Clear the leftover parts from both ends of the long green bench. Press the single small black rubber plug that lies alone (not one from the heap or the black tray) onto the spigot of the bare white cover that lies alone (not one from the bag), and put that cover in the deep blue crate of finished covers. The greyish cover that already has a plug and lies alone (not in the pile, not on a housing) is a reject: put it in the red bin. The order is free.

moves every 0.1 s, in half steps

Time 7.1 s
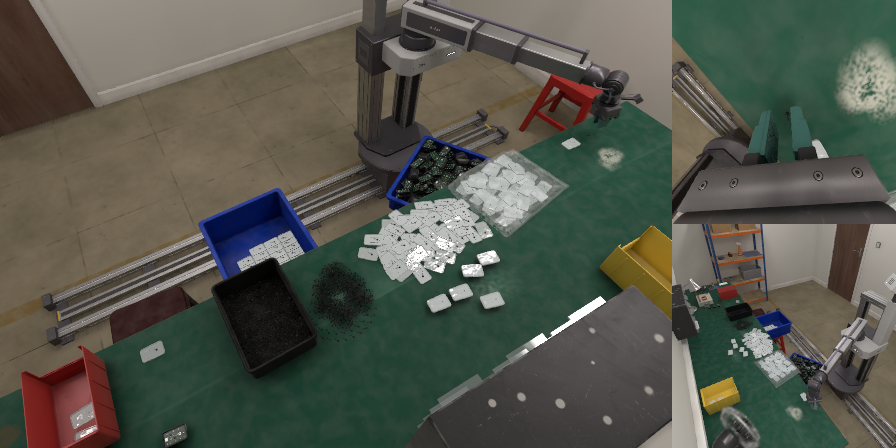C554 R745774562521598503513500401019e715727576

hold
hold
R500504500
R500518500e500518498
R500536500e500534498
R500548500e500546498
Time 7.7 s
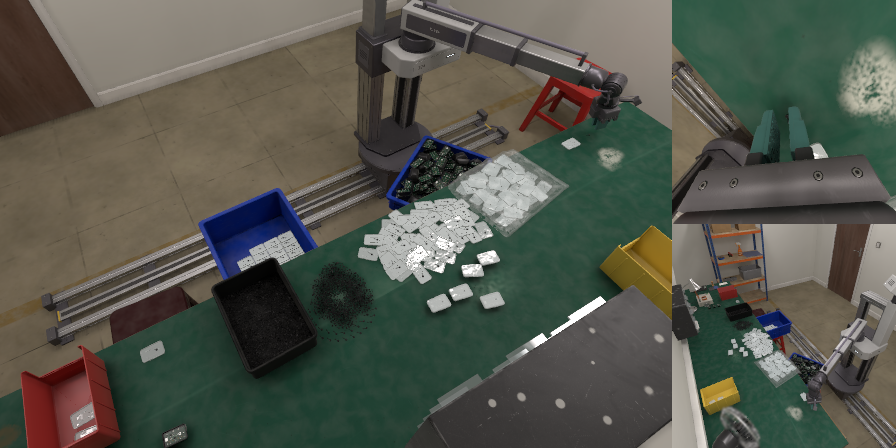C554 R745778562521598503513500401015e715730576

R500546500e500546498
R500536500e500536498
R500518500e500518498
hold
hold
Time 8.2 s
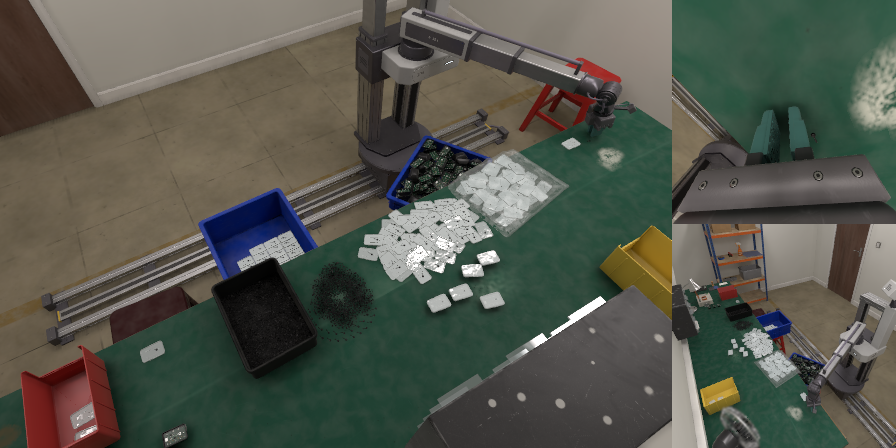C554 R745785562521598503513500401015e715738576

hold
hold
R498500494500490500500
R496500488500478500500
R492500482500470500500
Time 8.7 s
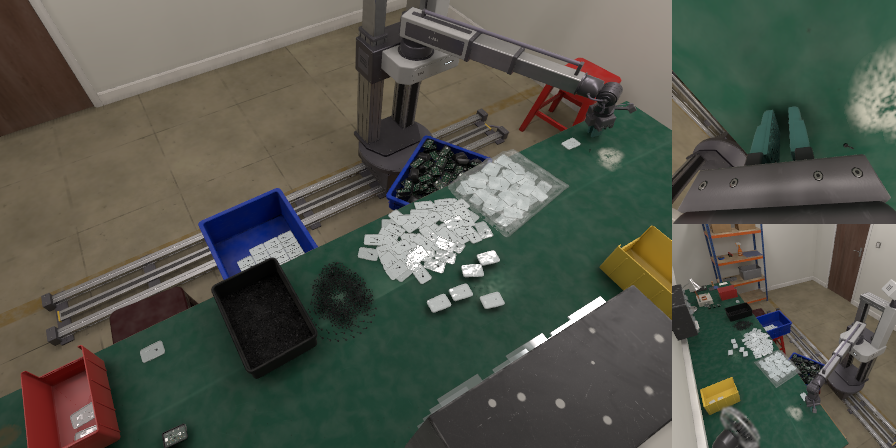C554 R745785561520598504521500402015e715738575

R490500480500468500500
R490500480500466500500
R492500480500466500500
R490500480500466500500
R490500478500466500500
